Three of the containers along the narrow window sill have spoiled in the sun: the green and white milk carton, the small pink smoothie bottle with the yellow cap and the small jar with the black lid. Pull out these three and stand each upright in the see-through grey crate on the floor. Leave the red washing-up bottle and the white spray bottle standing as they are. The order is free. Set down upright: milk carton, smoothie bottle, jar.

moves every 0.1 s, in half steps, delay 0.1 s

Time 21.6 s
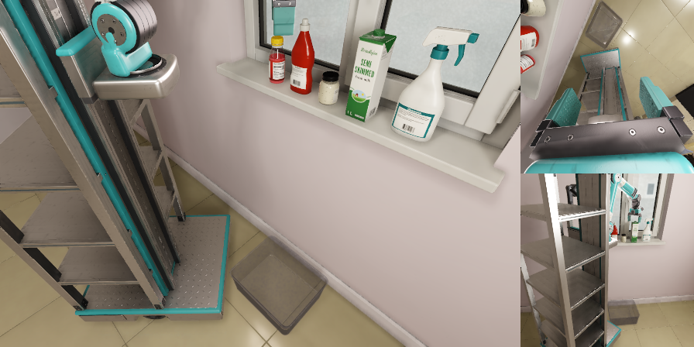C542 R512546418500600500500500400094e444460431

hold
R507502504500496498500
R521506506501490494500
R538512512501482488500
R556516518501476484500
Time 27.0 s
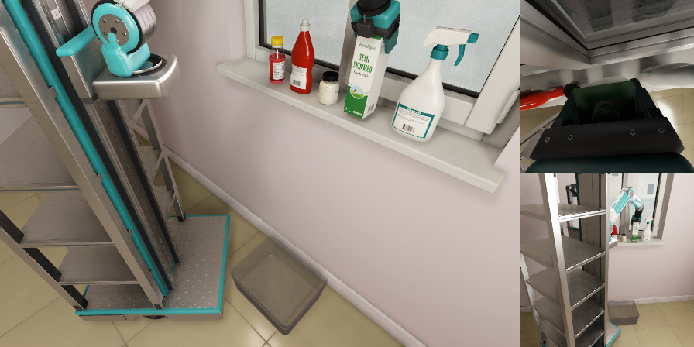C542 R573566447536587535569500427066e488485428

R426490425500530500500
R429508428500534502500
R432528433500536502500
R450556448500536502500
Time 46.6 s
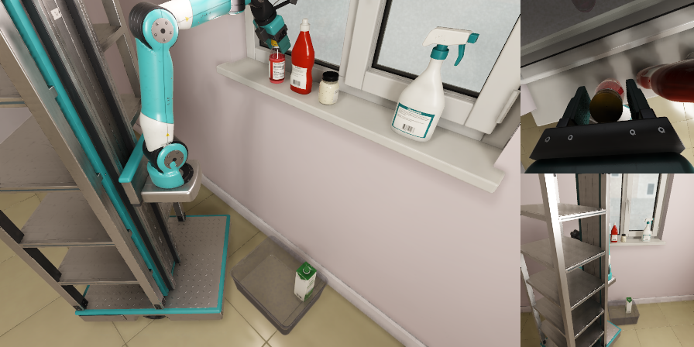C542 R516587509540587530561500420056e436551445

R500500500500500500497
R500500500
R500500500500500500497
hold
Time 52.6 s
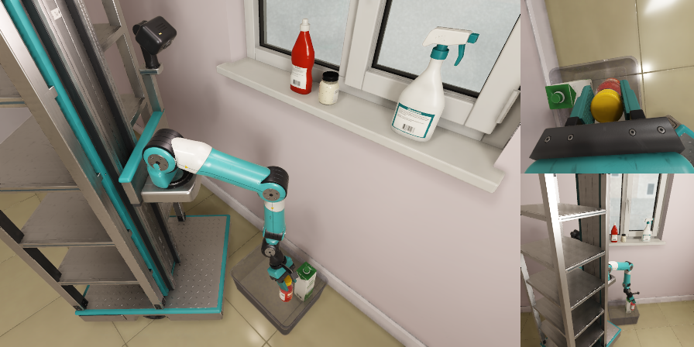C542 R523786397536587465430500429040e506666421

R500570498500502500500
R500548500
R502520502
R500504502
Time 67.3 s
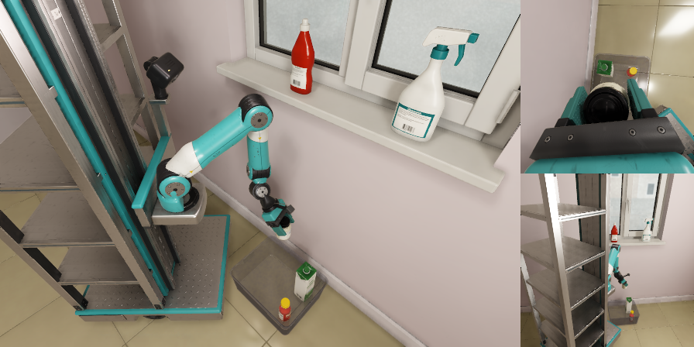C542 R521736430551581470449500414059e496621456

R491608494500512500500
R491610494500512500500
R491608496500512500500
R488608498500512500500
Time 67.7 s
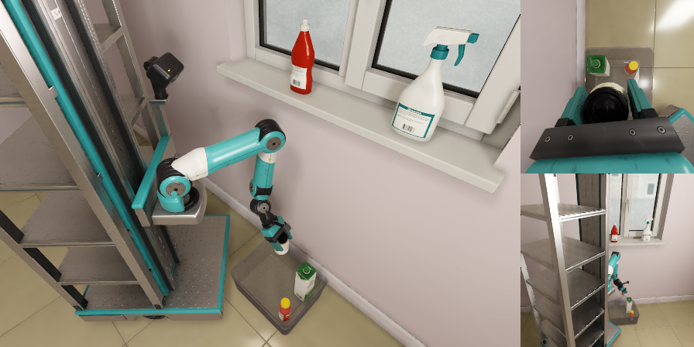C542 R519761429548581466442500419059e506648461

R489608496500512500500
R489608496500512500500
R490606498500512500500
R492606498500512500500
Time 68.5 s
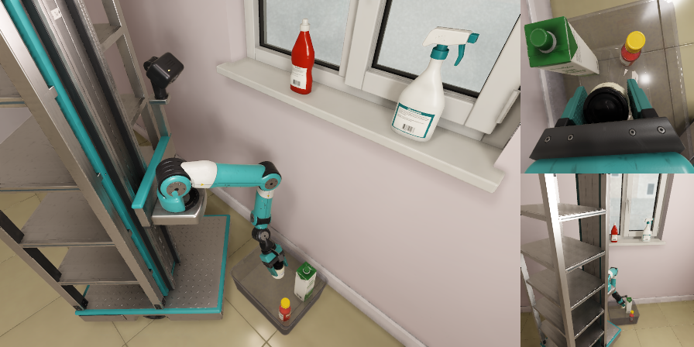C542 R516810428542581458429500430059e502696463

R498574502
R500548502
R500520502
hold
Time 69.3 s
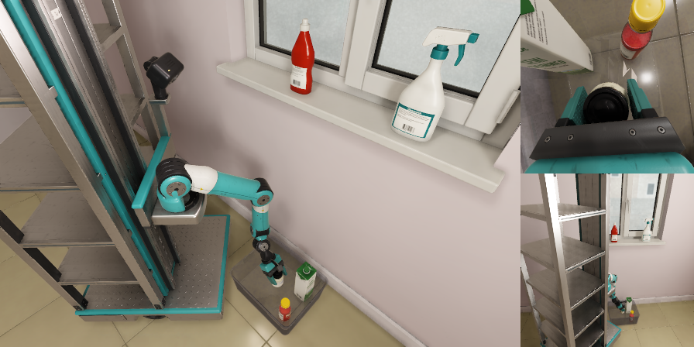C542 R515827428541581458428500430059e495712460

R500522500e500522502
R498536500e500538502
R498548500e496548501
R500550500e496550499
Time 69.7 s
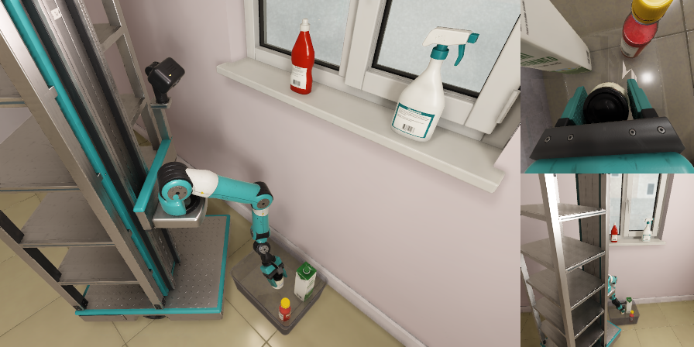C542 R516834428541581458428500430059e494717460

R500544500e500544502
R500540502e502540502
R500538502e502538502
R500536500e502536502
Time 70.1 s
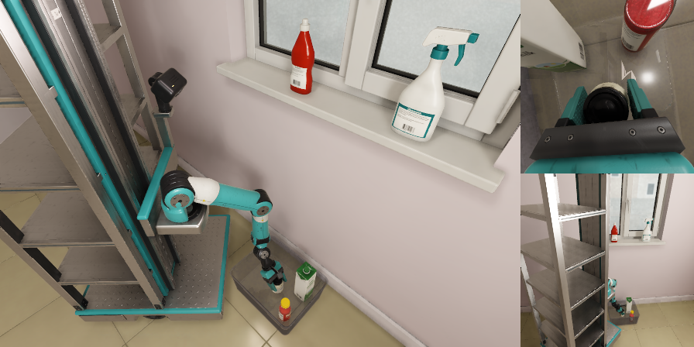C542 R515844428541581458428500430059e494728460

R500528500e505530503
R500512500e507514504
hold
hold
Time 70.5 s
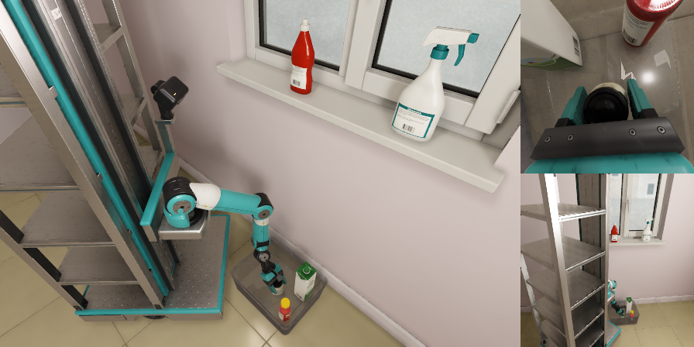C542 R515849428541581458428500430059e495734460

hold
R500500500
hold
R500502500
R500504500
R500498500
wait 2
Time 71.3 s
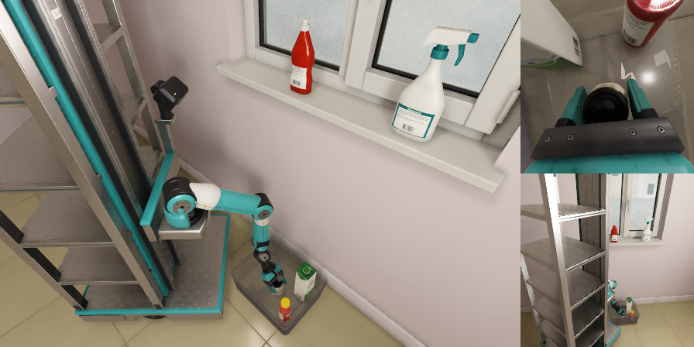C542 R515849428541581458428500430059e495734460

hold
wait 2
R500500502500500500520
hold
hold
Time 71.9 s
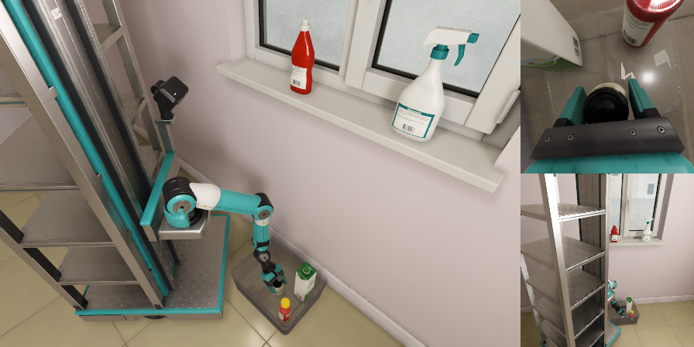C542 R516849428541581458428500430073e495734460

hold
R500496500
R498478500
R500454500
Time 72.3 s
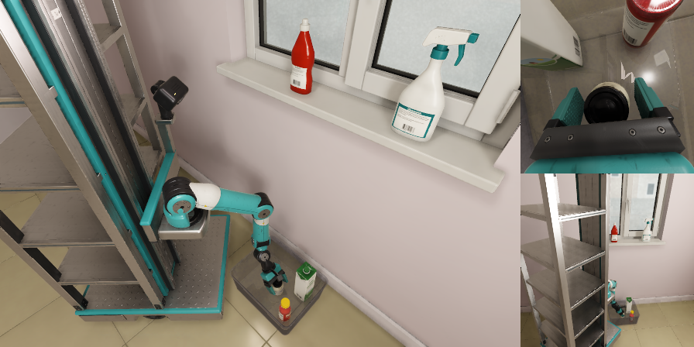C542 R515848428541581458428500430079e495733460

R500428502
R498410502
R498402500
R498400502500500502515
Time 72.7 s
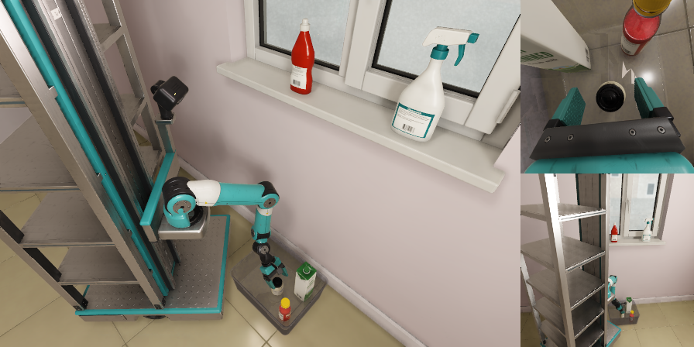C542 R515831428541581458429501430079e501720463

R495402505503500505500
R492404509510500510500
R487416514517500518500
R482430519522500523500
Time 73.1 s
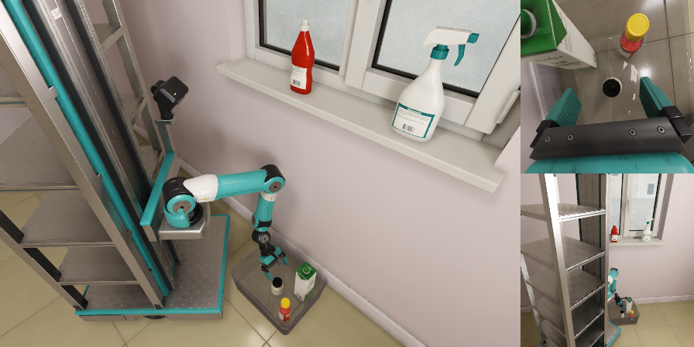C542 R514810430537585463429500430094e506698464

R479442520525500526500
R479446520525502526500
R481446521526502524500
R481446521526500524500
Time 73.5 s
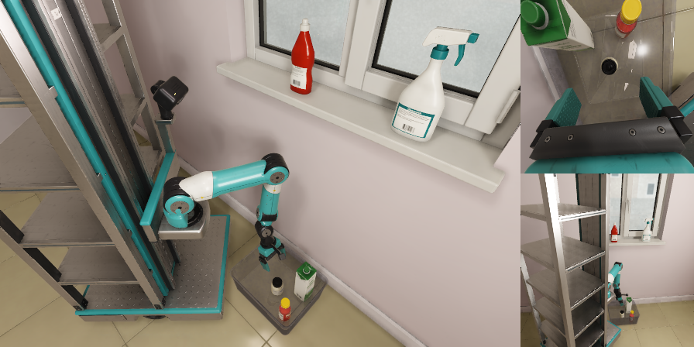C542 R509797434520596479428500430094e509675453

R481446521525498526500
R482450519524500523500
R487460516519500518500
R492474511514500513500
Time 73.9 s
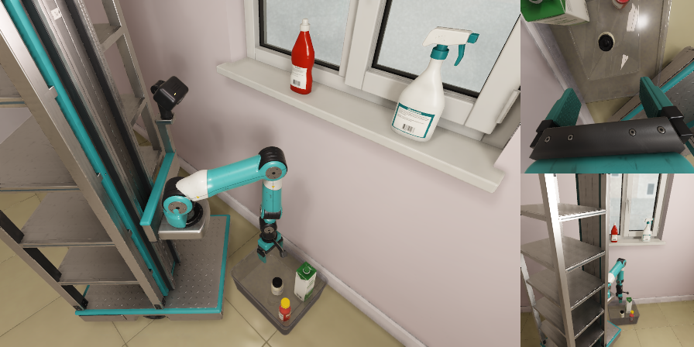C542 R505786438504600496428500430094e507660442

R497486505
hold
hold
hold
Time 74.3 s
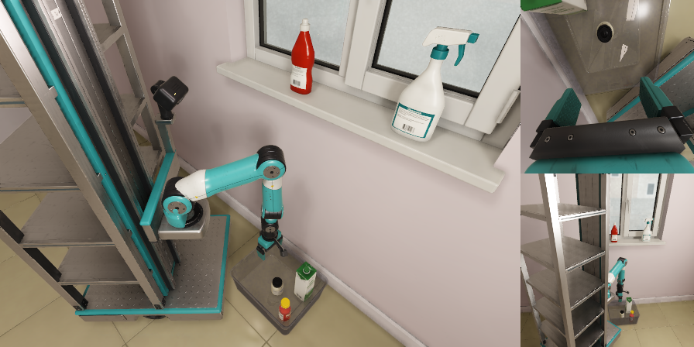C542 R504784439500600500428500430094e506656439

hold
hold
hold
hold
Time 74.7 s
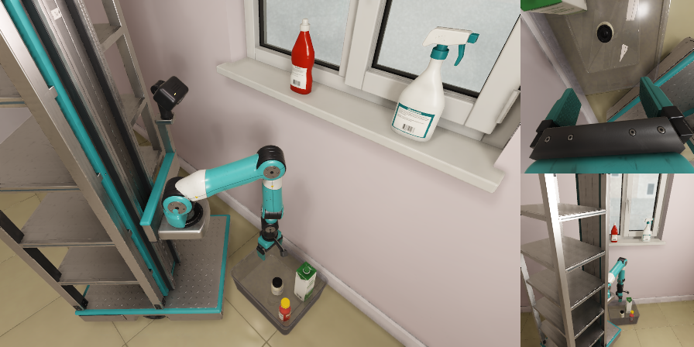C542 R505784439500600500428500430094e506656439

hold
hold
hold
hold
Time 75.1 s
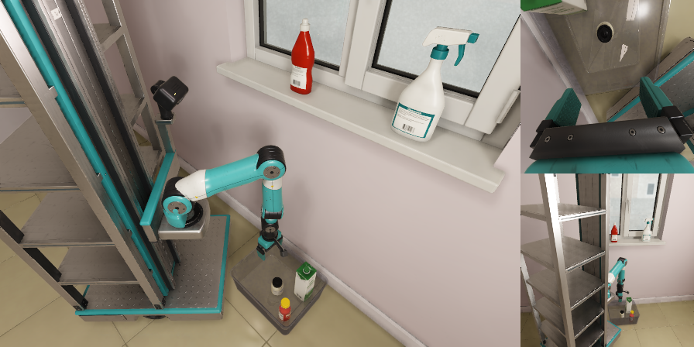C542 R505784439500600500428500430094e506656439

done
